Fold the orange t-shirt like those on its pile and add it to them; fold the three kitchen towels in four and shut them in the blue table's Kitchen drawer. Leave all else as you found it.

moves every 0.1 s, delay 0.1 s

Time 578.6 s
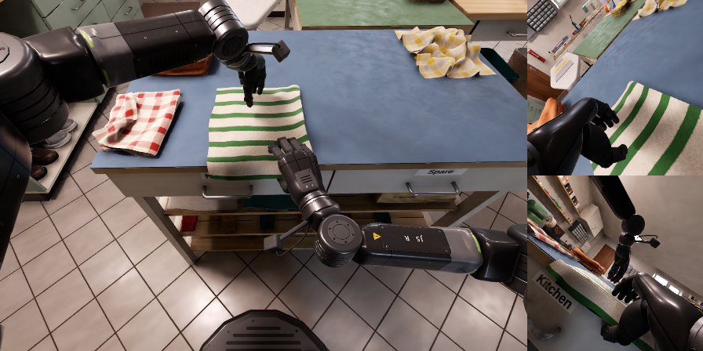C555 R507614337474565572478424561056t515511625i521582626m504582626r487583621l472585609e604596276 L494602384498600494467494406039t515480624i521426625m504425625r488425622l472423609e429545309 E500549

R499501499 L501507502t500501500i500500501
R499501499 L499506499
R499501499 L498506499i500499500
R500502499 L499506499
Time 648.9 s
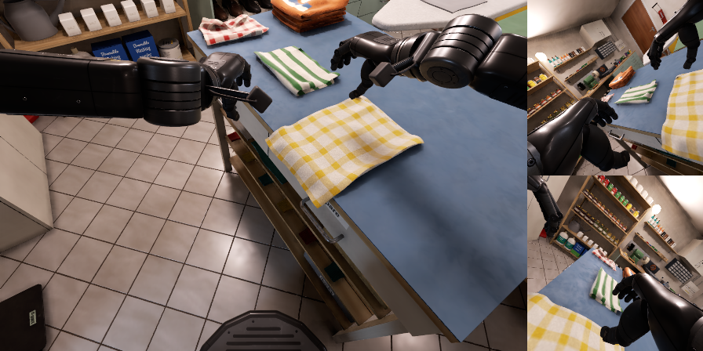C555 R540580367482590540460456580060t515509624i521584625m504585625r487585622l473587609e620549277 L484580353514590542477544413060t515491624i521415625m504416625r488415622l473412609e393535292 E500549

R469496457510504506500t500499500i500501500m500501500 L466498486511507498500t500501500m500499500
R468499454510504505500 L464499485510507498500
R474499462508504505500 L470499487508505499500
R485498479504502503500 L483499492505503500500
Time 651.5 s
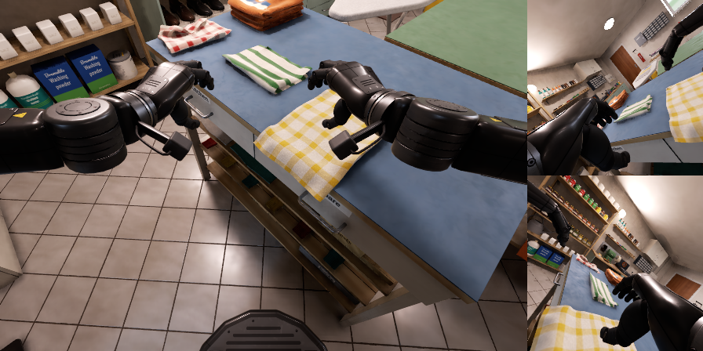C555 R527579347478581554470441575062t515508624i521585625m504585625r487585622l473588609e619557275 L469579347522581555470559425062t515492624i521415625m504415625r488415622l473412610e375543280 E500549

B512557417
B513559416
B513560414
B513560414
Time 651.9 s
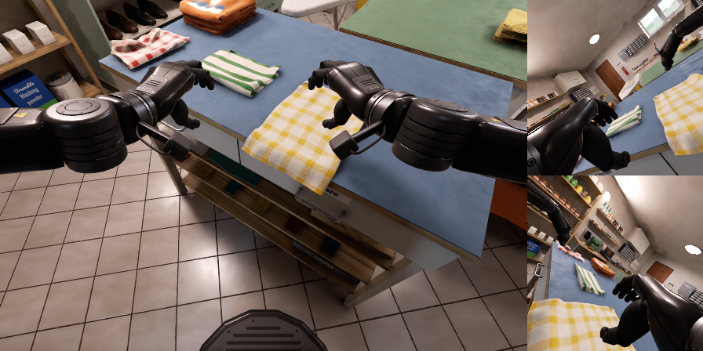C555 R527579347478581554470441575062t515508624i521585625m504585625r487585622l473588609e619557275 L469579347521581555470559425062t515492624i521415625m504415625r488415622l473412610e375543281 E500549

B513560414
B513558417
B512556420
B511553424
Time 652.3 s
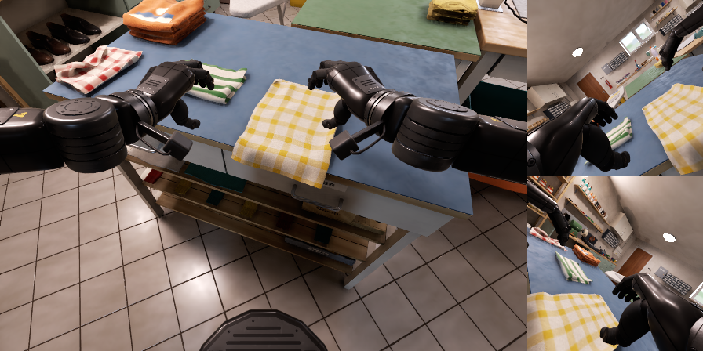C555 R527579347478581554470441575062t515508624i521585625m504585625r487585622l473588609e619557275 L469579347522581555470559425062t515492624i521415625m504415625r488415622l473412610e376543281 E500549

B510549430
B509544438
B507539445
B506533453
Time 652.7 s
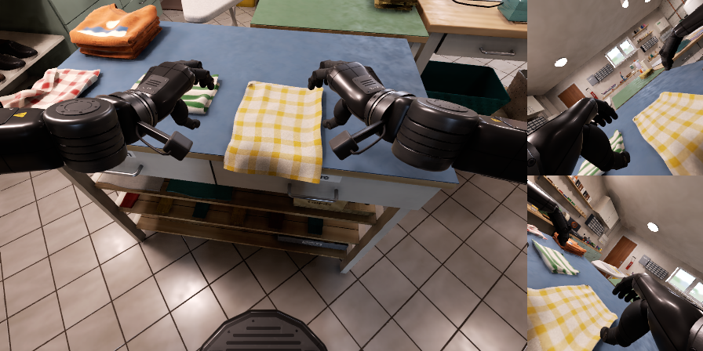C555 R527579347478581554470441575062t515508624i521585625m504585625r487585622l473588609e620557276 L469579347522581555470559425062t515492624i521415625m504415625r488415622l473412610e376543279 E500549

B505527462
B503520471
B502512482
B501506491
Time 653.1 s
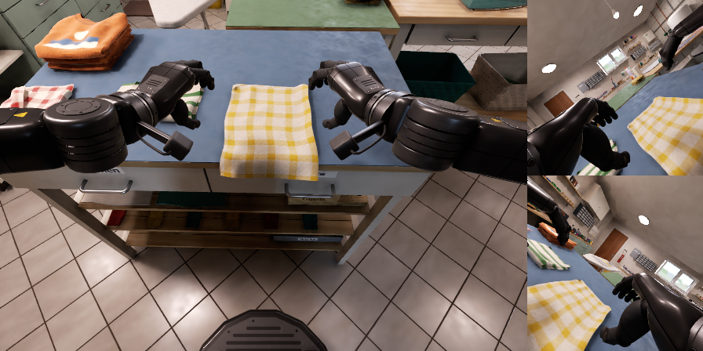C555 R527579347478581554470442575062t515508624i521585625m504585625r487585622l473588609e621557276 L469579347522581555470559425062t515492624i521415625m504415625r488415622l473412610e377542277 E500549

hold
hold
hold
hold
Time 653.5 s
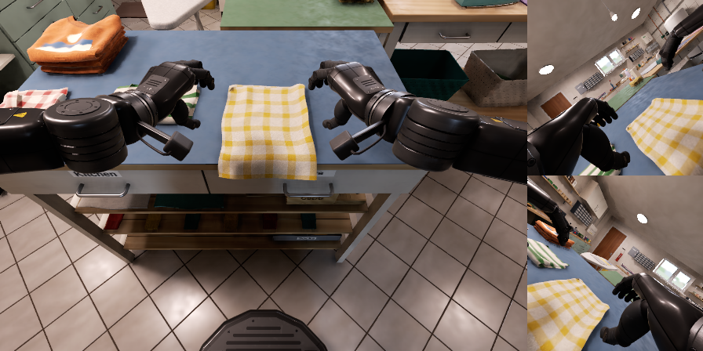C555 R527579347478581554470441575062t515508624i521585625m504585625r487585622l473588609e620557277 L469579347522581555470559425062t515492624i521415625m504415625r488415622l473412610e376543276 E500549

R496505489502499501500 L506505489502501499500
R493510479504498502500 L512510479504502498500
R492515472505498502500 L516515473506503498500
R493515474506498502500 L515515475506503497500
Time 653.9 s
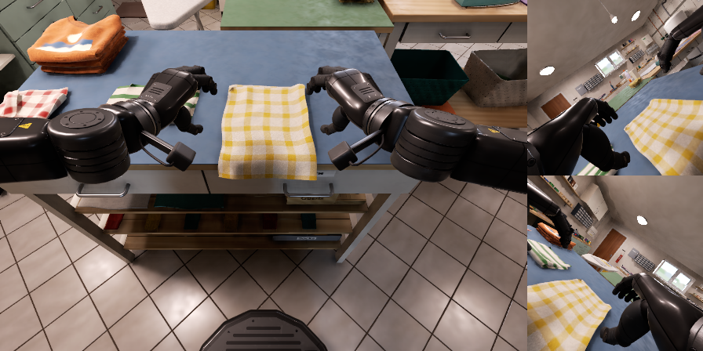C555 R525582343476579556469439573062t515508624i521585625m504585625r487585622l473588609e621561276 L472582342524579557470562427062t515492624i521415625m504415625r488415622l473412610e377547277 E500549

R493517477506497503500 L514517477506503497500
R494518480506497503500 L513518480505503497500e505520506
R494519482505497503500 L511520482505503498500e505520505
R496520484505498502500 L510520485505503498500e505521504
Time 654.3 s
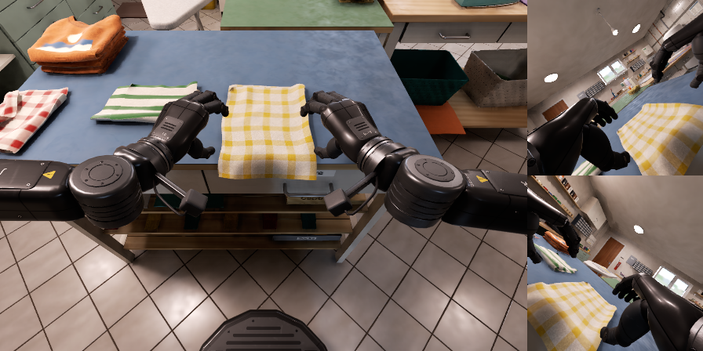C555 R522588334471573562469432566062t515508624i521585625m504585625r487585622l473588609e622569272 L477588334529573562469568434062t515492624i521415625m504415625r488415622l473412610e378555280 E500549

R496521487505498502500 L508521487505503497500e504523501
R497521489506497503500 L506521490506502497500e503523500
R497521493506497503500 L503522493506502497500e502523497
R499523495505498502500 L502523495505503498500e501521496
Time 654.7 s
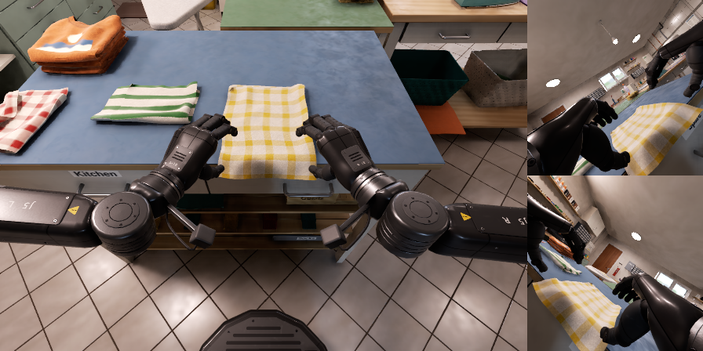C555 R521597330466567566470426560062t515508624i521585625m504585625r487585622l473588609e622576268 L480597330533567566470574440062t515492624i521415625m504415625r488415622l473412610e380565280 E500549

R499526498503499501500 L501526497e502518497
R499528499 L500528499501501499500e504516499
R500527501 L500527501
R500523502 L500523503
